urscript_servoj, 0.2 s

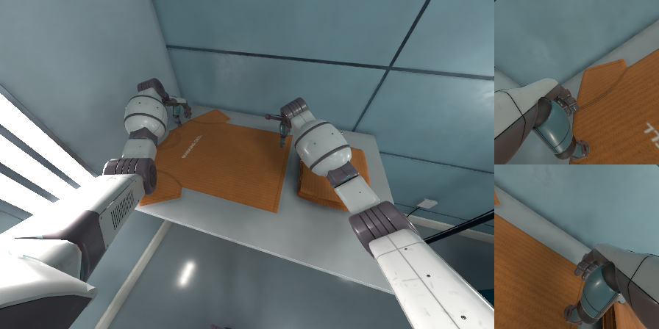R joints 78 8 -48 72 17 -76 42, 910 45 57, 0 0 -100, 100 1 0, 69, tips 22 13 153, 30 103 155, 6 103 154. L joints 74 28 11 50 26 -69 -27, 907 625 56, 0 0 -100, -100 -1 0, 68, tips 21 -14 153, 30 -102 155, 6 -102 154. Torso joints 449. Base. Head 17 49. Camera 206 23 623, 63 20 -75, 30 -96 0
servoj([1.3583, 0.1449, -0.8347, 1.2639, 0.2961, -1.3348, 0.7330]) # right
rq_move(108) # right
set_thumb([0.022, 0.013, 0.153]) # right
set_index([0.030, 0.103, 0.155]) # right
set_middle([0.006, 0.103, 0.154]) # right
servoj([1.2856, 0.4909, 0.1990, 0.8774, 0.4589, -1.2101, -0.4775]) # left
rq_move(109) # left
set_thumb([0.021, -0.014, 0.153]) # left
set_index([0.030, -0.102, 0.155]) # left
set_middle([0.006, -0.102, 0.154]) # left
set_torso([0.449])
set_base([0.000, 0.000, 0.0000])
set_head([0.3004, 0.8484])

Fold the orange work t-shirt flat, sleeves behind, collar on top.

servoj([1.3498, 0.1452, -0.8361, 1.2607, 0.2907, -1.3248, 0.7348]) # right
rq_move(106) # right
servoj([1.2777, 0.4870, 0.1995, 0.8759, 0.4591, -1.2004, -0.4780]) # left
set_thumb([0.021, -0.013, 0.153]) # left
set_head([0.2985, 0.8486])
